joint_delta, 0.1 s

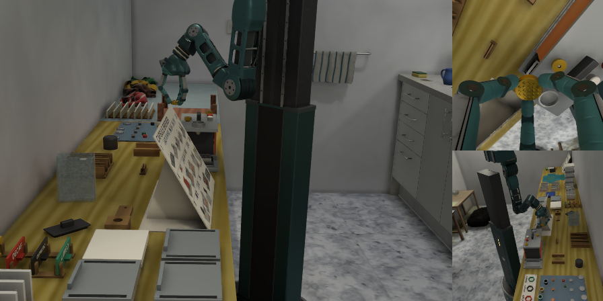R joints 95 -2 134 34 -103 141, 116 -290 247, 1 -1 -100, -77 63 -1, 32, tips 0 -22 152, 22 12 152, -22 13 152. Torso joints 835. Base. Camera 1470 1143 620, -72 -63 -27, -66 75 3

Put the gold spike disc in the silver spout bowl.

R564422548533483425485t500513495i484492492m516490492 B500500500
